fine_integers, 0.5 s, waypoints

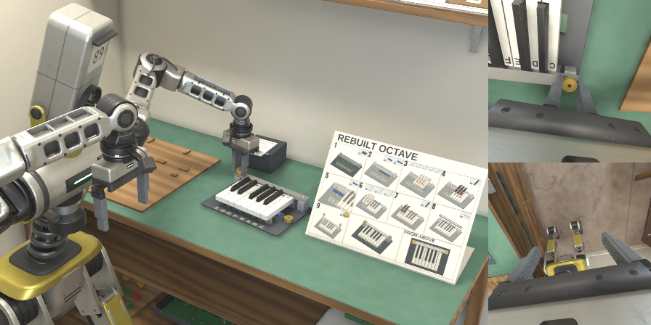R 322 -113 341, 0 0 -100, 0 -100 0, 110. L 152 616 63, -1 0 -100, -98 20 1, 24. Base. Camera 1098 -967 1033, -45 77 -46, 86 52 2
32207,-11253,34115,-31395,0,-4,11000,15205,61624,6293,19793,-24332,-145,2355,0,0,0

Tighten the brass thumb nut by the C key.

32228,-11250,34114,-31394,2,-2,11000,15289,61643,6290,15172,-27445,-24,6,-2,1,0
